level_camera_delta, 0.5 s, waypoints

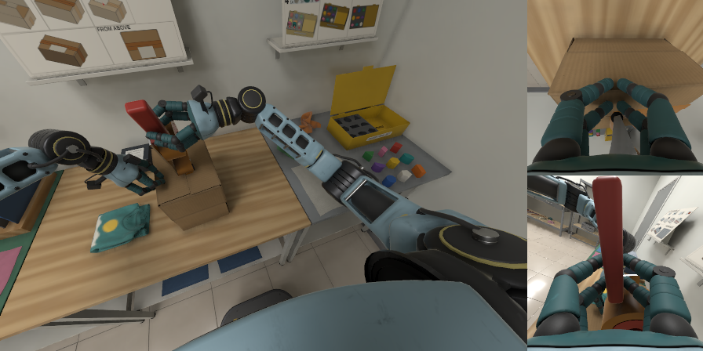R -234 241 311, -91 4 -41, -38 -41 83, 15, tips 19 -17 131, 19 14 130, -19 16 130, -19 -15 130. L -333 438 324, 29 91 29, -47 -13 87, 4, tips 18 10 131, 19 -10 131, -19 -10 130, -19 10 131. Base. Head -20 52. Camera 641, 0 78 62, 100 0 0

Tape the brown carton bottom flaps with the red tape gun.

R499500501500500500485t501525488i499465478m499461474r499537475 L499501501500500500501t500500500i500500500m500489504r500500500 B500500500 E551500
